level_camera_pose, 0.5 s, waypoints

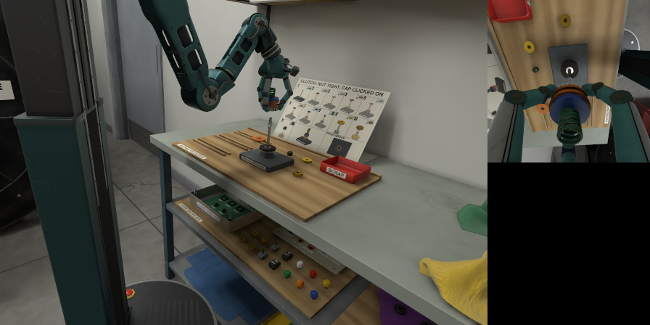R 101 187 951, 0 100 1, -99 0 -11, 46, tips 0 -31 152, 28 16 152, -27 16 153. Base. Camera 398, 2 38 92, 100 -6 0
R525547488500600501401500489046t500500500i500500500m500500500 B500500500

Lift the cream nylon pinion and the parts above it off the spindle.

R515559505500600500401500485031t500510497i488493496m514492494
